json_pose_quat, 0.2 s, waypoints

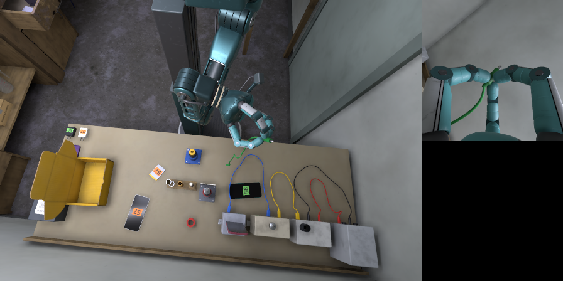R 176 -426 600, 69 -71 13, -68 -57 45, 8, tips 0 -13 136, 9 5 136, -12 7 136. Base. Camera 55 -591 1072, -2 30 -95, 99 11 1
{"arm": {"position": [0.176, -0.426, 0.600], "rotation": [0.449, 0.651, -0.108, 0.603], "gripper": 0.008, "thumb": [0.000, -0.013, 0.136], "index": [0.009, 0.005, 0.136], "middle": [-0.012, 0.007, 0.136]}, "base": [0.000, 0.000, 0.000]}

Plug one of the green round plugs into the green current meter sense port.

{"arm": {"position": [0.142, -0.432, 0.558], "rotation": [0.538, 0.601, -0.159, 0.569], "gripper": 0.000, "thumb": [0.000, -0.009, 0.133], "middle": [-0.007, 0.001, 0.130]}}
